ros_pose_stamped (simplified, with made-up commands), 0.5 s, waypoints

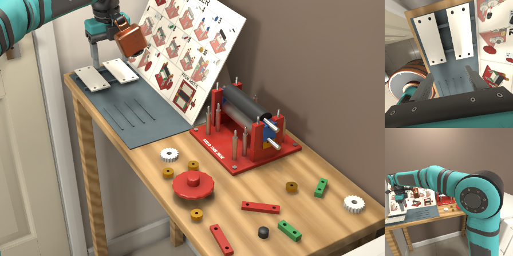R 616 353 96, 0 -1 -100, 99 -11 0, 73. Base. Camera -31 -902 837, 49 66 -57, 81 -59 0
pose: {position: {x: 0.6157, y: 0.3526, z: 0.0957}, orientation: {x: 0.744, y: 0.668, z: -0.002, w: 0.002}}
gripper: {position: 0.0733}
base: {forward: 0.0000, left: 0.0000, turn_left: 0.000}

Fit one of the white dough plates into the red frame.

pose: {position: {x: 0.5906, y: 0.4282, z: 0.0628}, orientation: {x: 0.743, y: 0.669, z: -0.001, w: 0.000}}
gripper: {position: 0.0728}
base: {forward: -0.0003, left: -0.0009, turn_left: 0.001}
